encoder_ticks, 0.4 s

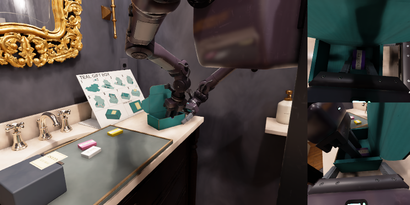R joints 62 27 -110 40 -20 63 -145, 560 -127 15, -7 87 -49, 100 8 0, 106. L joints 70 -8 -104 54 -59 -33 -26, 557 -86 28, 42 4 -91, 8 -100 -1, 39. Torso joints 912. Base. Camera -221 409 344, 86 -44 -24, -46 -89 -3
2758,2356,797,2500,1824,2768,398,106,2846,1953,865,2663,1378,1674,1749,39,912,0,0,2048

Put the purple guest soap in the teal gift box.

2757,2354,796,2496,1825,2769,398,103,2841,1954,860,2660,1391,1674,1742,36,912,0,0,2048
